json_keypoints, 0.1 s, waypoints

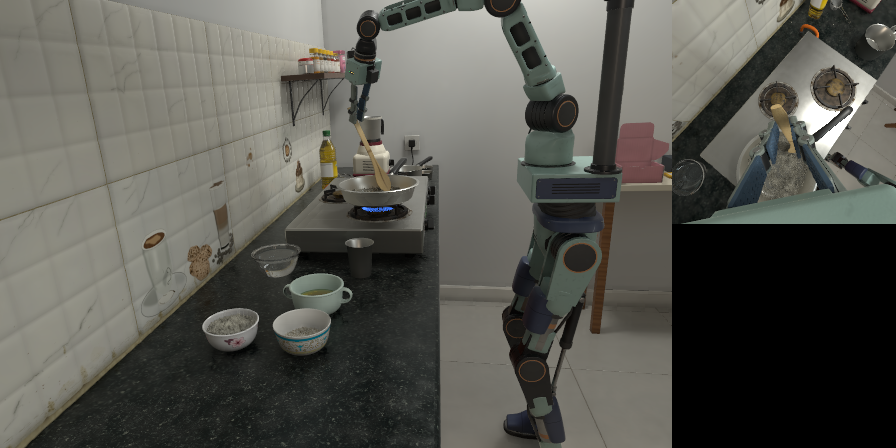R 603 -18 388, 23 -35 -91, -60 -79 15, 20. Base. Camera 333 1489 501, 22 -93 -29, -97 -21 -6
{"arm": {"points": [575.0, 24.6, 496.3, 614.9, -2.2, 384.5, 590.8, -33.8, 390.7]}, "base": [0.0, 0.0, 0.000]}

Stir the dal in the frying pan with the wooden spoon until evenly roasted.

{"arm": {"points": [587.1, 23.8, 499.8, 631.1, -11.1, 393.3, 618.4, -26.5, 395.0]}, "base": [0.1, -0.2, -0.001]}
